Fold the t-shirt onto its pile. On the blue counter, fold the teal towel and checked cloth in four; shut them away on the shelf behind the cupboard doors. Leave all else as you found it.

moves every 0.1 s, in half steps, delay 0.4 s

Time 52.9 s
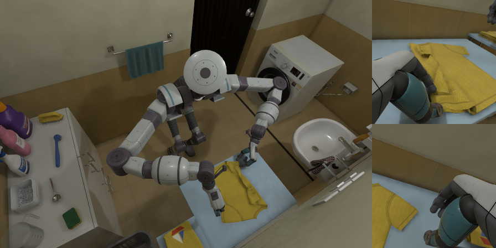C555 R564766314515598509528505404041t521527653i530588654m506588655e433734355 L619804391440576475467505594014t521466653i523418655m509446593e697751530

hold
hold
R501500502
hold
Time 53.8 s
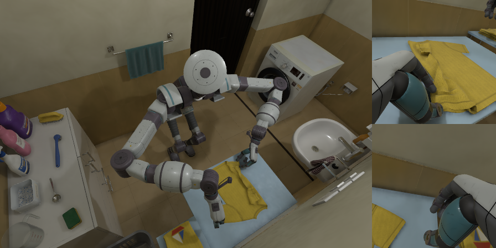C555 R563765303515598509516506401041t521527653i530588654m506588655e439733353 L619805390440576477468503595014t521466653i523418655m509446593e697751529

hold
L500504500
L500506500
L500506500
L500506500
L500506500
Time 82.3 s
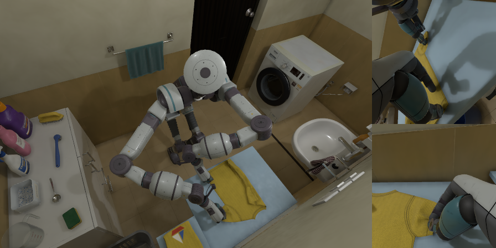C555 R581805311558579519534497406000t523552651i525566653m509556579e429759359 L560804365549584522456502590016t521468653i523416655m508446593e625717405

L500504500
hold
L501504497
hold
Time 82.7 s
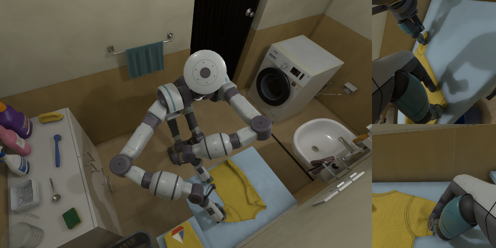C555 R581805311558579519534497406000t523552651i525566653m509556579e429759359 L560805365549584522456502590016t521468653i523416655m508446593e625718405

L500504500
L500504500
Lt501500501
hold
Lt502500501
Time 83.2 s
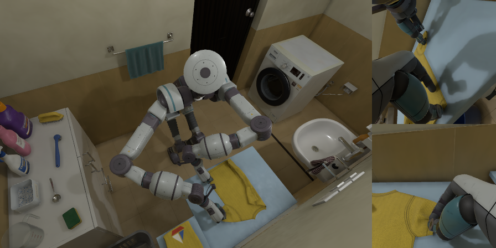C555 R581805311558579519534497406000t523552651i525566653m509556579e429759359 L560805365549584522456502590016t521468653i523416655m508446593e625718405

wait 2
Lt501496500i500502500
Lt501494500i500504501
L502506499i500504500
Lt501494500i500505500
L500506500t501494500i501507500
Lt501494500
Lt501494499i501508499
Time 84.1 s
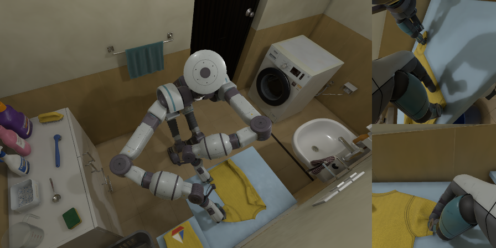C555 R581805311558579519534497406000t523552651i525566653m509556579e429759359 L560805365549584522456502590013t520465654i523417655m508446592e624718405

Lt501494500i502510499
L501506502i501510499
Lt500496500
Lt500495500i501510499
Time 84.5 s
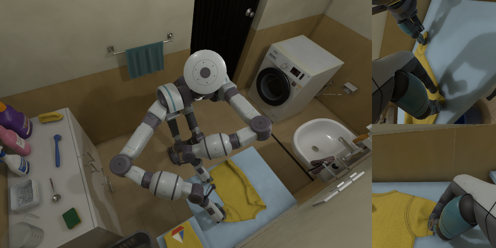C555 R581805311558579519534497406000t523552651i525566653m509556579e429759359 L560805365549584522456503590005t521459654i523420656m508446592e624718405

L500506500t500495500i501510499
Lt500495500i501510499
L500504500t501494499i502511497
Lt501488496i502515495m500500499
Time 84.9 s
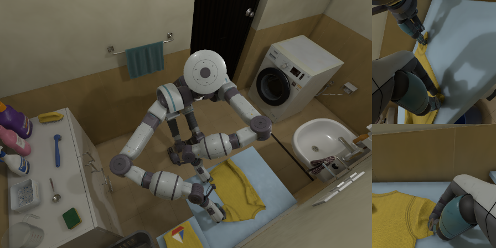C555 R581805311558579519534497406000t523552651i525566653m509556579e429759359 L560805365549584521456503590000t521453654i524426656m508446592e624718405

L501506502t502479492i504525491m500500496
Lt504470487i506533486
Lm501500496
Lm501500496
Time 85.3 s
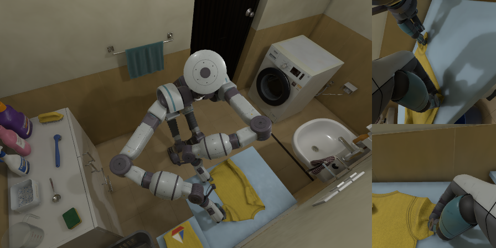C555 R581805311558579519534497406000t523552651i525566653m509556579e429759359 L560805365549584522456503590000t521451654i524430656m508446592e624718405

Lm500500496
Lm500500496
Lm500500496
L500504500m500500496
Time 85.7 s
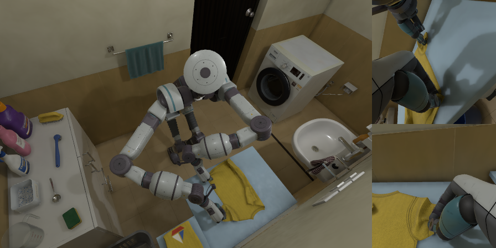C555 R581805311558579519534497406000t523552651i525566653m509556579e429759359 L560805365549584522456503590000t521450654i524431656m508446589e624718405

Lm500500496
L500506500m500499497
Lm500499498
hold
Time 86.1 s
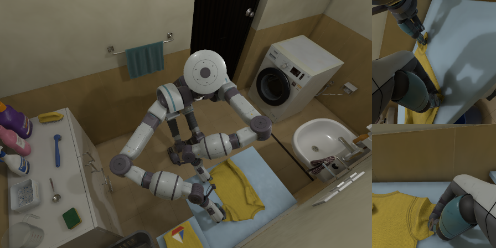C555 R581805311558579519534497406000t523552651i525566653m509556579e429759359 L560805365549584522456503590000t521450654i524431656m509446584e624718405

Lm500499499
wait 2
R503500501498500505500 L503500501500500504500e508490505
R505490502497500510500 L505496502497500510500e517474511
R508478505494500513500 L508488503493500515500e527464520
R511466507492500518500t501513495i502486495 L508482505491500521500t502477491i504526490e540470526
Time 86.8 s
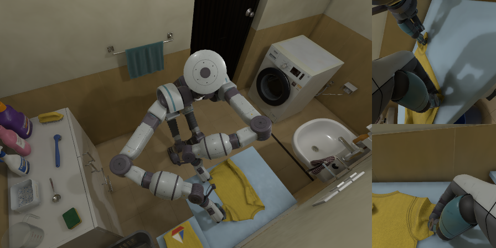C555 R581805311558579519534497406000t523552651i525566653m509556579e429759359 L560805365549584522456503590000t521450654i524431656m509444579e624718405

R514458510489502521500t501506498i501493498m500501499 L509476507490500523500t502484494i503519493m500500499
R517456511490502523500t501507498i501491497m500500499 L512478508490500525500t501485495i502518494
R519462512490500523500t500495502i499505502m499498514 L514480508490500523500
R515474507493500515500t500499502i500501502m499498515 L508486505493498515500
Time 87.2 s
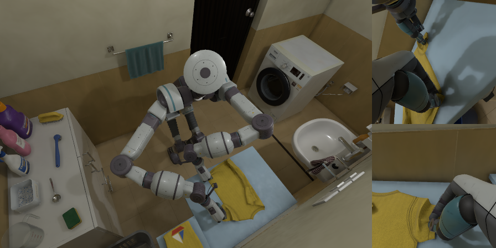C555 R582803311553583517534497406000t522552651i525566653m509556579e431758358 L560804365544587520456502590000t521450654i525431656m509444579e627714407

Ri500500502 Lm500500501
Rt500503501i501496501
Rt500507498i501491497m500501500
Rt502518493i503480492m500500496
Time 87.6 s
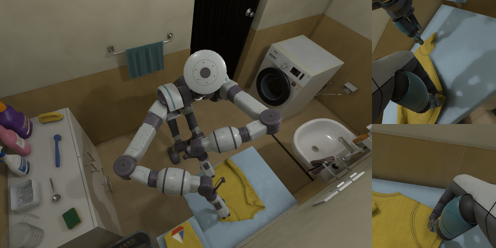C555 R584795313540591510534495406000t522550652i525567654m509555580e438753354 L562800366529595512456502590000t521451654i525431656m509444578e639712414

Rt500504499i500496499
Rt500502500i500502501m500500498
Rm500500501
Rt500503499m500500503
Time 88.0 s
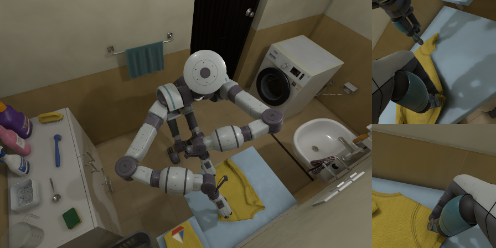C555 R585794313538592509534495406000t521550654i525566656m508554593e440752353 L562799367527596511455502589000t521451654i525431656m509444578e641713415

Rt500502499
hold
Rm500500501
Rt501503499i500499499
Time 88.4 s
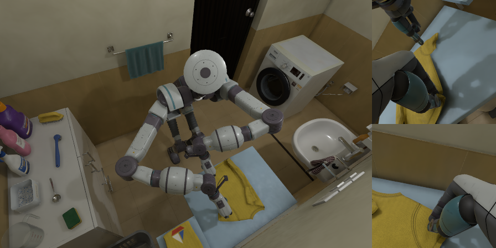C555 R585794313538592509534495406000t521549654i525566655m508554589e440752353 L562799367527596511455502589000t521451654i525431656m509444579e641712415

hold
hold
Rt501502499i500502500
hold
hold
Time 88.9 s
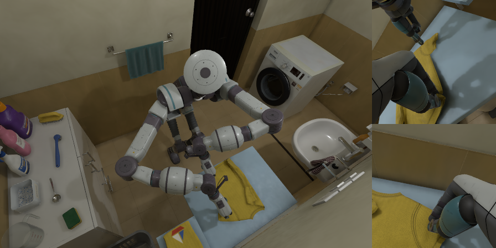C555 R585794313538592509534495406000t520549654i525566655m508554592e440752353 L562799367527596512455502589000t521451654i525431656m509444579e641712415

Rt500504499i500502500
Ri500501500
hold
Ri500502500
Rt501503499
hold
hold
Rt500504499
Rm500500499
hold
Rt500503499
Ri500503501
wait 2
Rt500505498i500498499m500500498
Rt501509497i501492497
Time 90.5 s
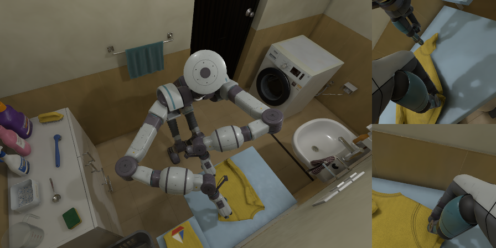C555 R585794313538592509534495406000t520547654i526563655m508554591e440752353 L562799367527596512455502589000t521451654i525431656m509444579e641713415

R497502499t501502499i500500499m500500499
R495504498501502497500t501490500i499514501m500500502
R490506495502502495500t500482500i497523501m500500503
R487506494504502494500t500483500
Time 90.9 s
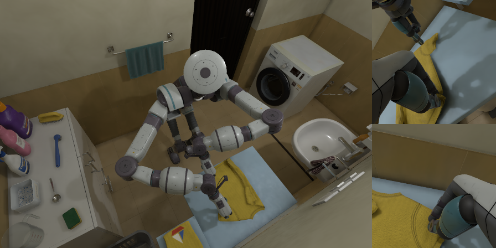C555 R585794313538592509534495406000t520549653i526564655m508554590e440752353 L562799367527596512455502589000t521451654i525431656m509444579e641713415

R485508495504502494500t500489500
R485508495504502494500t500497500
R485510493504502494500
R485508493504504494500i499500500
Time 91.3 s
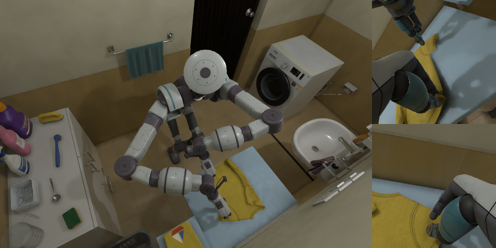C555 R584795313540591509533495406008t521537653i525578656m508554592e438753354 L562799367527596511455502589000t521451654i525431656m509444579e641713415

R485510493504504494500
R485512493503502492500t501501500
R487516494502502495500
R490520495503502497500
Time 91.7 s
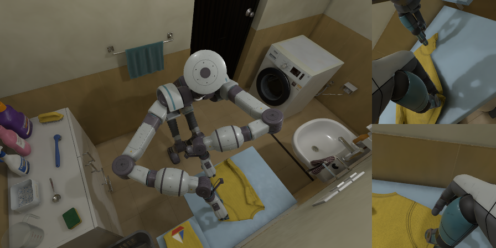C555 R581796311544589511531497405018t520531653i523585656m508554593e435754355 L562799367527596511455502589000t521451654i525431656m509444579e641713415

R495520498
R496520500
R498516501
R498512501
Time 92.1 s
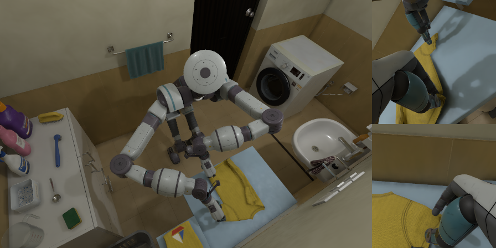C555 R578799310548587513529498404018t521532653i523585656m508554593e431755358 L562799367527596511455502589000t521451654i525431656m509444579e641713415

hold
hold
hold
R500502500t500501500
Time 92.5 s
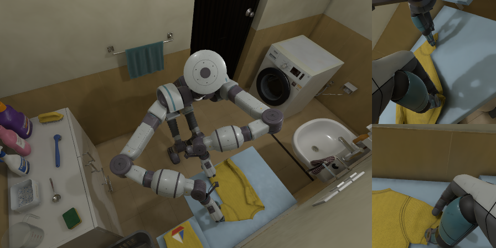C555 R578803310548587513529499404018t521532653i523585656m508554593e430757358 L562799367527596512455502589000t521451654i525431656m509444579e641713415

Ri500499499
R500504500
hold
R500504500
Ri500499500
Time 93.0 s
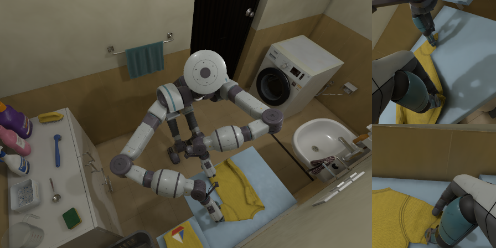C555 R577803310548587513529499404017t521532653i523585656m508554593e430757358 L562799367527596512455502589000t521451654i525431656m509444579e641713415

R500502500t501506499i501494499m500500498
R500502500t501511497i501488497m500499496
R500504500t501514497i502486497
R500504500t500508498i501492498m500500496
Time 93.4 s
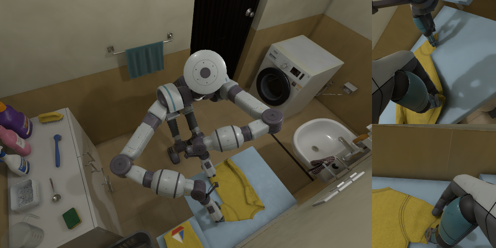C555 R577804310548587513529499404016t521533653i523584655m508554593e430757358 L562799367527596512455502589000t521451654i525431656m509444579e641713415

Rt499491503i498510503m500500503
Rt499488503i498513503m500500503
Rt499488503m500500503
Rt499492501m500501502
